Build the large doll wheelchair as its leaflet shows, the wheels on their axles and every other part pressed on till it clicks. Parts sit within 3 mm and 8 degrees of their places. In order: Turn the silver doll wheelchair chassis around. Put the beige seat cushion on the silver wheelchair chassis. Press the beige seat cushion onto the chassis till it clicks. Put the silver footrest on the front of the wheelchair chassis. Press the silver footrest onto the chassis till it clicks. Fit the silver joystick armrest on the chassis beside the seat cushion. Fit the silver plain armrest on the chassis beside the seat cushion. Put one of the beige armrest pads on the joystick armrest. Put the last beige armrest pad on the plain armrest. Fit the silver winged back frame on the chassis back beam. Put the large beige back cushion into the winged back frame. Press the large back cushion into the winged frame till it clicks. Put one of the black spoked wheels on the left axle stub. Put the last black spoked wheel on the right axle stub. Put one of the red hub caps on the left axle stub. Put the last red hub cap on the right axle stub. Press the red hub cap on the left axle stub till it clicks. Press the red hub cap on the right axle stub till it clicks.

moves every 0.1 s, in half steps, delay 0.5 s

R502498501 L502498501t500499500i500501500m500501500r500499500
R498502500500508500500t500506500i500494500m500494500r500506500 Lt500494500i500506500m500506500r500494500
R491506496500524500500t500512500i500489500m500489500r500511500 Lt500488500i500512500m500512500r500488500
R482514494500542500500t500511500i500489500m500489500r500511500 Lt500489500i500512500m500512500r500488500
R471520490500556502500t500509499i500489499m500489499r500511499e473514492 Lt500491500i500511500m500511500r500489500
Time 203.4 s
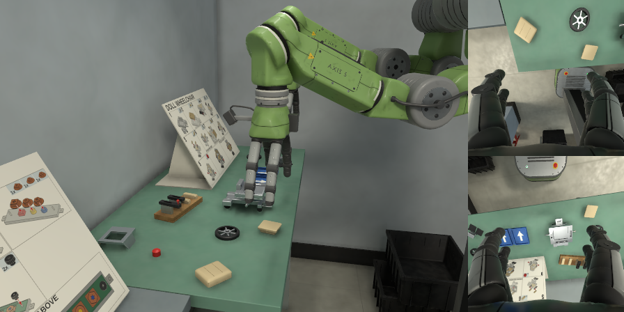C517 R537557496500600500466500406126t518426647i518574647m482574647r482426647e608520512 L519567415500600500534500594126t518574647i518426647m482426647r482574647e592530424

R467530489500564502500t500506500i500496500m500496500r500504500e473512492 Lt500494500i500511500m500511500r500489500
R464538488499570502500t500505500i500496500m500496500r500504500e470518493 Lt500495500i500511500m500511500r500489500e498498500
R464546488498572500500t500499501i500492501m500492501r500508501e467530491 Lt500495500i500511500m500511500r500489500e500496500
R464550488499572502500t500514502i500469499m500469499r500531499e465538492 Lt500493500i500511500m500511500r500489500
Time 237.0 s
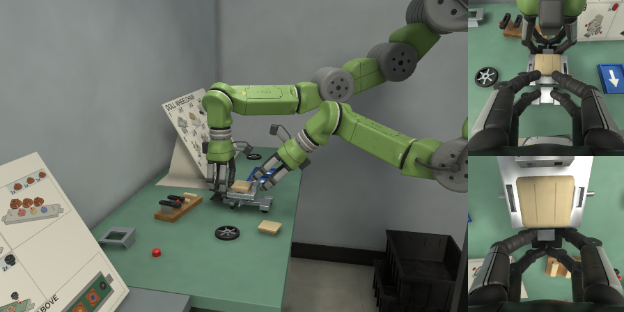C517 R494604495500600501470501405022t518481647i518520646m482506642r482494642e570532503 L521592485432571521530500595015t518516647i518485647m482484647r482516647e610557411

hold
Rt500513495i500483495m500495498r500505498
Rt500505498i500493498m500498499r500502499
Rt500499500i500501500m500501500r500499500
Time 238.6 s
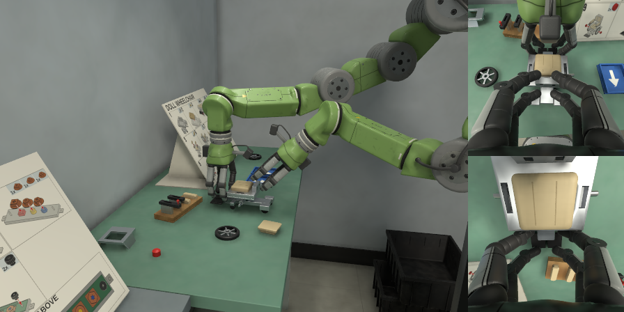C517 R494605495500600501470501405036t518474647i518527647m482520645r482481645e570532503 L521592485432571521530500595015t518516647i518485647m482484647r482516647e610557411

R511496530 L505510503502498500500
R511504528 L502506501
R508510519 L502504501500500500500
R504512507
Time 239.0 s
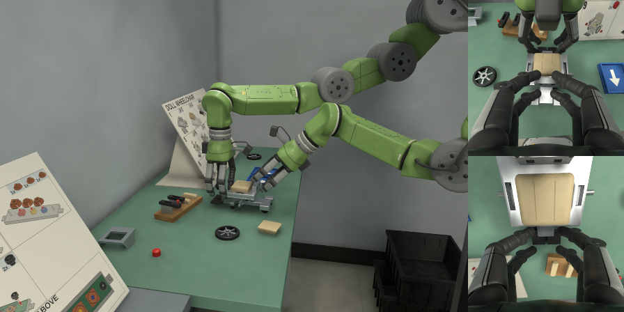C517 R493601495500600501470501405035t518474647i518526647m482525646r482475646e570532504 L521594485432571521530500595015t518516647i518485647m482484647r482516647e610557411

R502514501 L502504500
R502520501
R503524503 L500506500
R505528505i500502502
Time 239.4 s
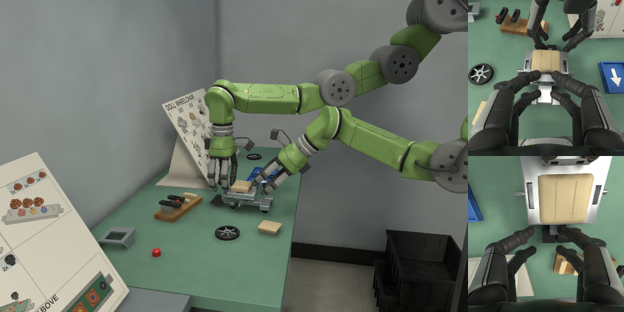C517 R495602500500600501470501405035t518474647i518526647m482525646r482475646e572534506 L521596486432571521529500596015t518516647i518484647m482484647r482516647e610557411

R505528505
Ri500504504
L500508500
Ri500505505
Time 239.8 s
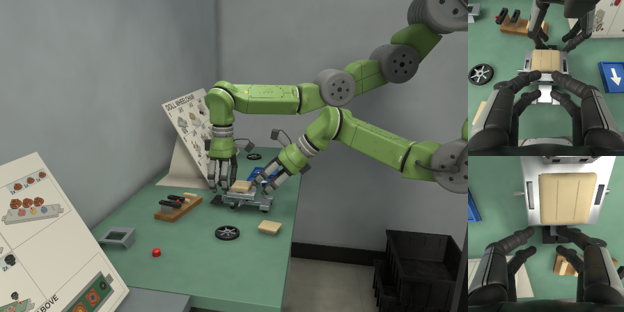C517 R495603500500600500470500404033t518474647i518523644m482525646r482475646e571533506 L522596486432570521530500596015t518516647i518485646m482484647r482516647e610557411

Ri500506505 L499502502500500500500
Ri500506506
Ri500507506
hold
Ri500508505
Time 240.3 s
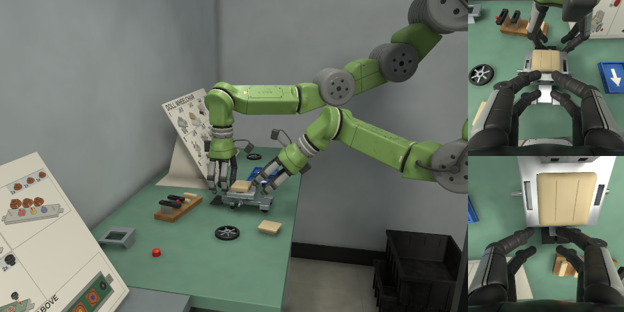C517 R495603500500600499470499405033t518474647i518523644m482525646r482475646e571533506 L521596486432570521530500596015t519516647i518485646m482484647r482516647e610557411

R508524506i500509505 L502506500t500503500i500496500m500497500r500503500
R508512506 L502510500499500496500t500505500i500494500m500496500r500504500
R507498504i500509504 L504512499
R503484503i500509503 L504508499t500505501i500493502
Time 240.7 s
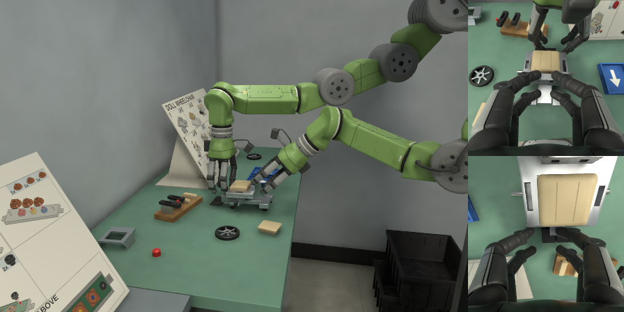C517 R494603500500600499470499405032t518474647i518523645m482525646r482475646e570533507 L521595486431569521530500596015t519516646i518485646m482484647r482516647e610557411

R495468503 L504498499
R486448511504504507500i500500499 L509482496t499503501i500495502
R487434522506510515500i500494497 L511468495500500498500t499500500
R502432543509518531500 L505450495497500495500t500498500i500501500
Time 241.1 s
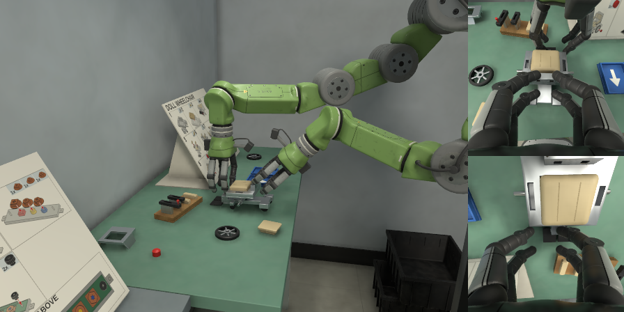C517 R495602501500600499470499405035t518474647i518525648m482525646r482475646e571533507 L521596486432570521530500596018t519518646i518483645m482482647r482518647e610557411

R518430561512524544500i500496497 L494442493493502489500
R552440566509522537500 L467430489488504476500i500503499
R581454559504512518500i500499499 L439424483482506459500
R588486533498496490500 L415436479478508448500
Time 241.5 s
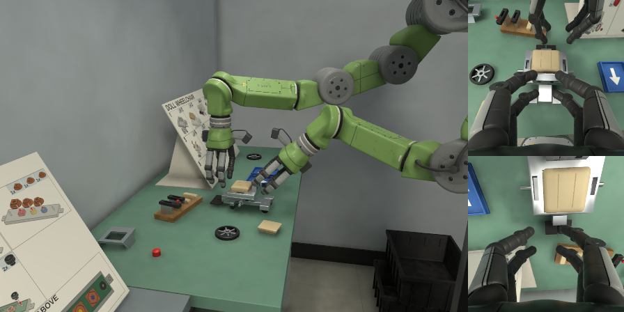C517 R492593503495600502467500405039t518474647i518530649m482525646r482475646e572533507 L522593485433571521530500596028t518522647i518477647m482481647r482519647e610557410

R579518502492482467500 L406458475476510442500
R562530486490476457500 L403488471478510441500
R545528481493480463500 L411518469479510445500
R529518485496486474500 L431540475483510455500
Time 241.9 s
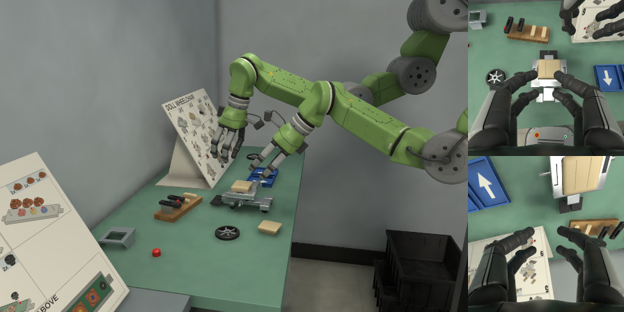C517 R501580515473596509455496411035t518474647i518526646m482525646r482475646e591545511 L517580483446582517532502595024t518520647i518480647m482481647r482519647e602552421

R518508490497494486500 L455538484489506470500
L479528490494504483500
L495516495
L502506500500500500500
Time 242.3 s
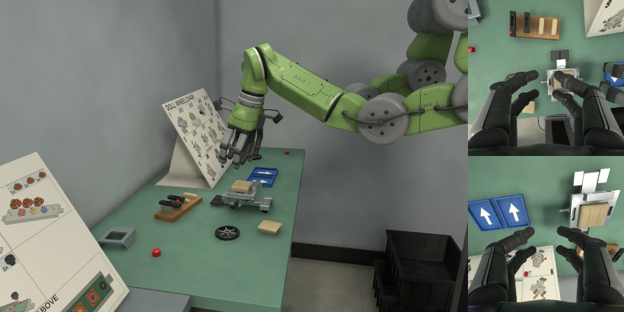C517 R514584515494600502467500406035t518474647i518525646m482525646r482475646e592543512 L498578477484599505540502592023t519520647i518480647m482481647r482519647e573537437

hold
hold
hold
hold
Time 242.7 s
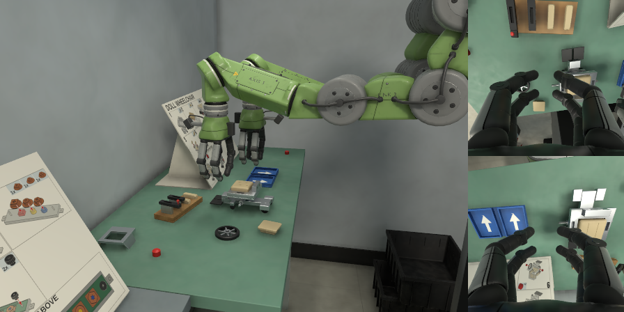C517 R516585513500600501470501405035t518474647i518525646m482525646r482475646e592542512 L491584474501600500543500590023t519520647i518480647m482481647r482519647e560531440

B506503500
B517509500
R498500500 B529515500
B538520500
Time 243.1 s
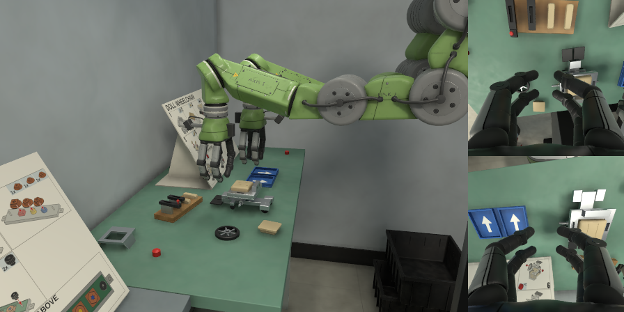C517 R516586513500600501470501405035t518474647i518525646m482525646r482475646e591542512 L492584475500600500543500590023t519520647i518480647m482481647r482519647e560532440

B544523500
B545523499
B540520499
B530515500
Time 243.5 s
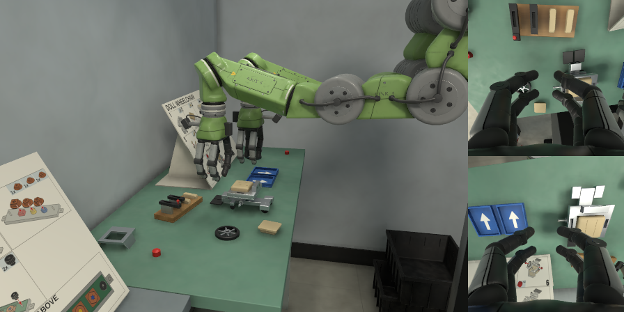C517 R511585513499600500470500405035t518474647i518525646m482525646r482475646e584541511 L486583474499600500543500590023t519520647i518480647m482481647r482519647e553532440

B518509500
hold
hold
hold
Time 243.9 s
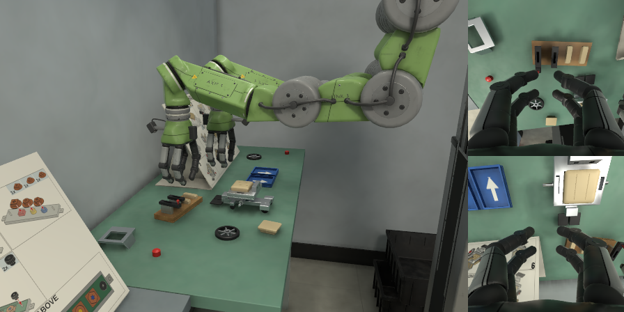C517 R491586510501600501470501405035t518474647i518525646m482525646r482475646e569541509 L466585472500600500543500590023t519520647i518480647m482481647r482519647e538532438

hold
hold
hold
hold
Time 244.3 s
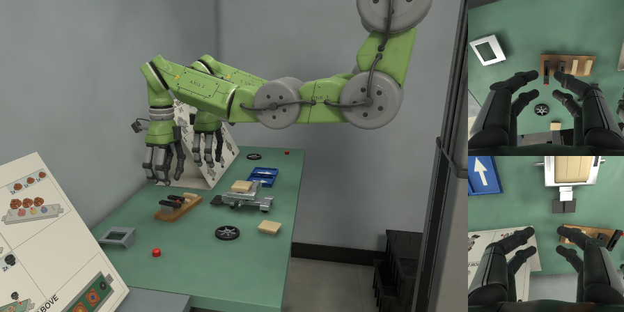C517 R485586509500600501469501405035t518474647i518525646m482525646r482475646e560542508 L460584471500600500543500590023t519520647i518480647m482481647r482519647e529532436

hold
hold
hold
L500516500
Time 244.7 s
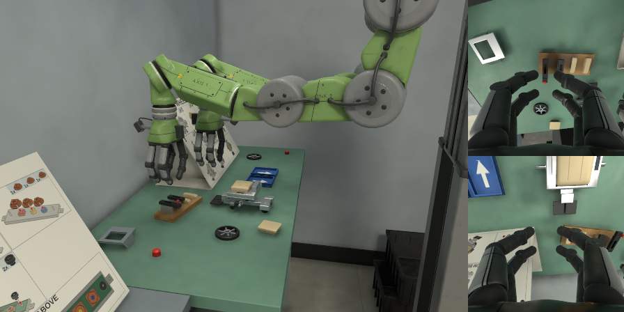C517 R485586510500600500470501405035t518474647i518525646m482525646r482475646e560541508 L460584471500600500543500590023t519520647i518480647m482481647r482519647e529532437

L496532501
L496536501
L498528500
L502516500
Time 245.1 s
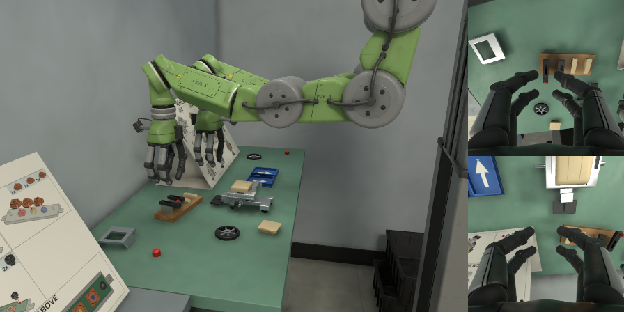C517 R485585510500600501470500405035t518474647i518525646m482525646r482475646e560542508 L461584471500600500543500590023t519520647i518480647m482481647r482519647e529532436

L504504499
hold
hold
L502516500
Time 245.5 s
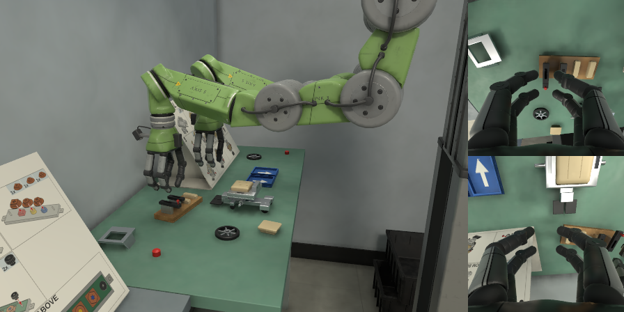C517 R485586510500600500470501405035t518474647i518525646m482525646r482475646e560542508 L459590471500600500543500590023t519520647i518480647m482481647r482519647e529534437

L500532500
L502540500
L502534501500500500500
L504528499
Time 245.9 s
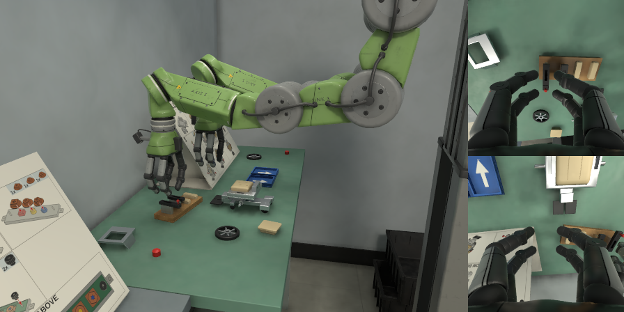C517 R485586510500600500470500405035t518474647i518525646m482525646r482475646e560542508 L460591471500600500543500590023t519520647i518480647m482481647r482519647e529535437

L502520500
L502510500
hold
hold
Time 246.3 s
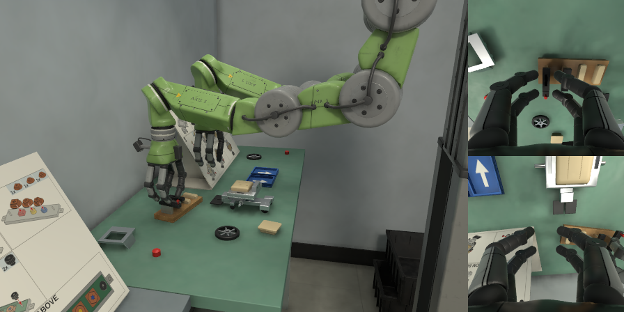C517 R485586510500600500470501405035t518474647i518525646m482525646r482475646e560542508 L459599471500600500543500590023t519520647i518480647m482481647r482519647e529537437

hold
Lt500494500i500505500m500505500r500495500
hold
Lt500494500i500505500m500505500r500495500
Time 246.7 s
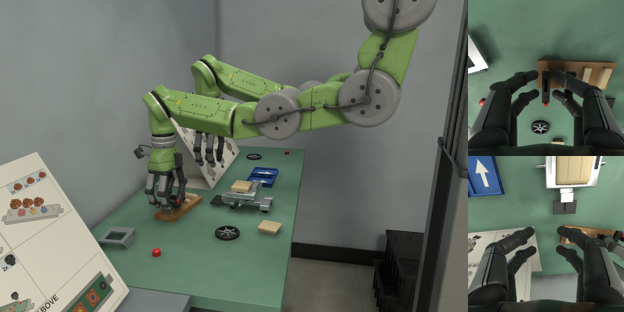C517 R485586510500600500470501405035t518474647i518525646m482525646r482475646e560542508 L459602471500600500543500590023t519520647i518480647m482481647r482519647e529538437

Lt500494500i500505500m500506500r500494500
Lt500494500i500505500m500505500r500495500
Lt500499500i500501500m500501500r500497500
Lt500485493i500521490m500521490r500479490
Lt500472482i500539474m500539473r500462474
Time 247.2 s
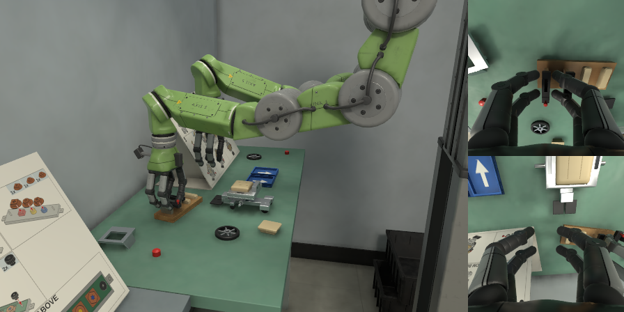C517 R485586510500600500470501405035t518474647i518525646m482525646r482475646e560542508 L459602471500600500543500590015t519514647i518484647m482484647r482516647e529538437

Lt500463473i500550459m500550458r500452459
Li500548461m500548460r500453461
R507494511 L502492500t500465475r500454462
R513486528 L502480500m500548461r500454463
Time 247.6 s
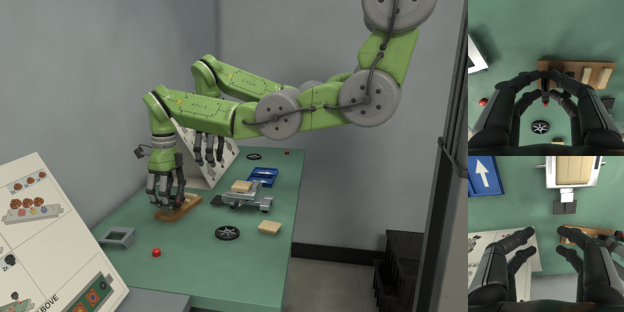C517 R485586510500600500470500405035t518474647i518525646m482525646r482475646e560542508 L459601471500600500543500590011t519512648i518485647m482486648r482513648e529538437

R522478552 L504466501500502500500t500466476
R529474573 L507454503500506500500
R535472590 L516440509500522500500
R540476600 L530428514500546500500
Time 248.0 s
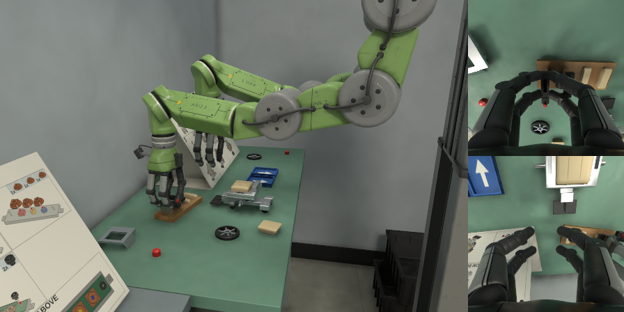C517 R485586510500600500470500405035t518474647i518525646m482525646r482475646e560541508 L459602471500600500543500590007t519509646i518487646m482488646r482511645e529538437

R539482598 L542422521498564500500
R536488592 L547422524498574500500
R530494575 L547430524500578498500
R521498555 L549444524499578496500e514486509
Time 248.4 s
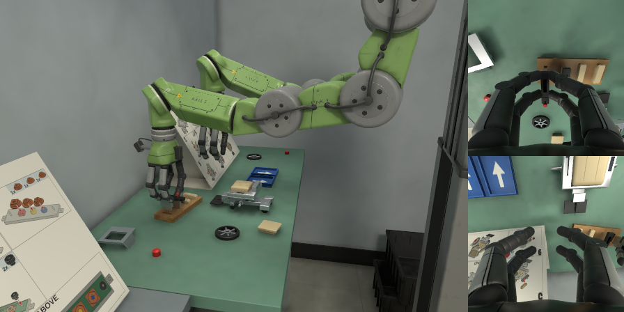C517 R488582519500600500470500405035t518474647i518525646m482525646r482475646e563540512 L460596471500600500545500589007t519509646i518487646m482488646r482511645e529536437

R514500532 L549454524500578498500e514488509
L549462524500578498500
R502498501 L549468524500578498500
L549476524500578498500
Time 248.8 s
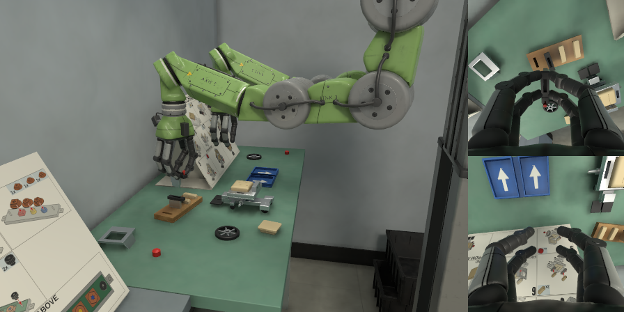C517 R496578539500600500470500405035t518474647i518525646m482525646r482475646e567538519 L467581475499600500576501565007t519509646i518487646m482488646r482511645e534532437

L549480524500578498500
L549486524500578498500
L549492526500578498500
L549498526500578498500
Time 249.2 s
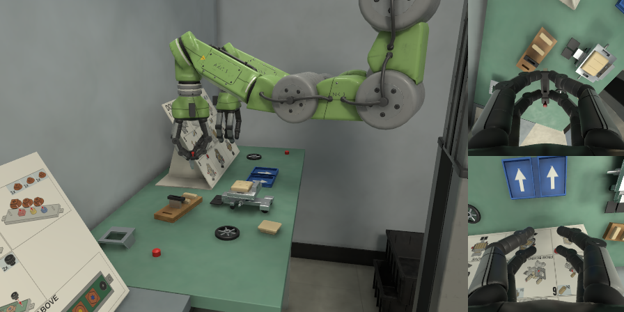C517 R499578547500600500470500405035t518474647i518525646m482525646r482475646e568538522 L478570481499600500600501508007t519509646i518487646m482488646r482511645e539529439

L549502524500576500500
L548510522500576500500
L549516524500576498500
L547524524500576498500
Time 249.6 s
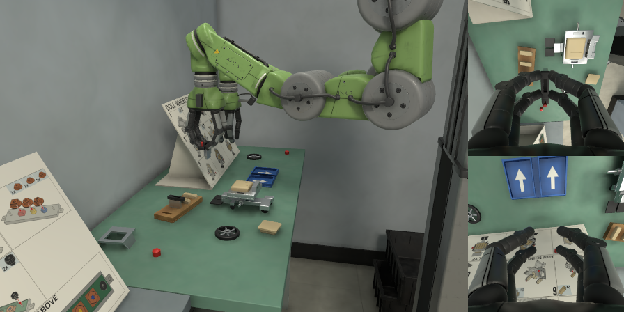C517 R499578548500600500470500405035t518474647i518525646m482525646r482475646e568538522 L487566486500600500589500454007t519509646i518487646m482488646r482511645e544529439

L547536524500576500500
L548550522500576500500
L546554520500570498500
L539552518500562498500
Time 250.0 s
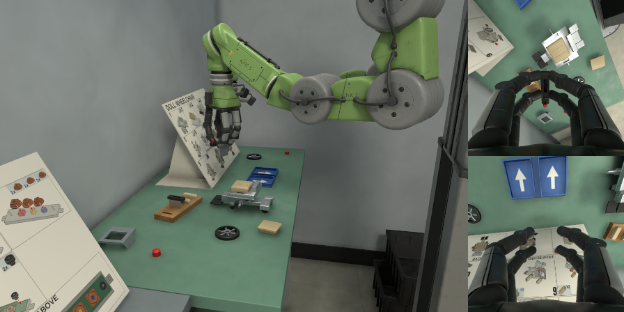C517 R499578548500600500470500405035t518474647i518525646m482525646r482475646e568538522 L496567491499600500557501418007t519509646i518487646m482488646r482511645e548532440

L527546512500546500500
L516542507502526500500
L507530503502510500500
L504514499t499466476i500549460m500548460
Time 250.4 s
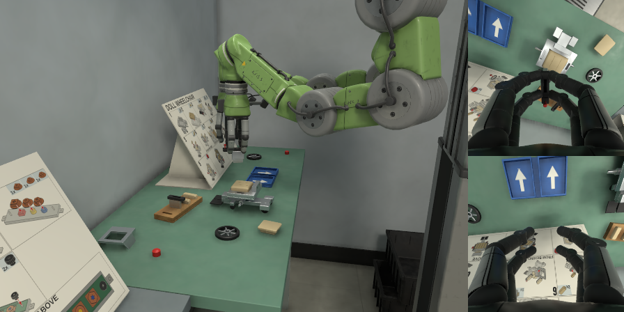C517 R499578548500600500470500405035t518474647i518525646m482525646r482475646e568538522 L507576497500600500499500400007t519509646i518487646m482488646r482511645e553542441

hold
L501498498500500500500
Le507456488
hold
